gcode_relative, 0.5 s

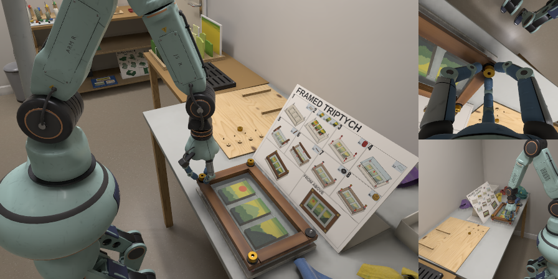R 312 -120 876, 0 0 -100, -7 100 0, 27, tips 0 -22 146, 18 11 147, -18 11 147. Base. Camera 63 -712 1478, 34 73 -59, 91 -42 -1

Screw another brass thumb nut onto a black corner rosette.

G91 G1 X0.9 Y1.1 Z-0.1 A0.3 B-0.3 C42.4 S27.3
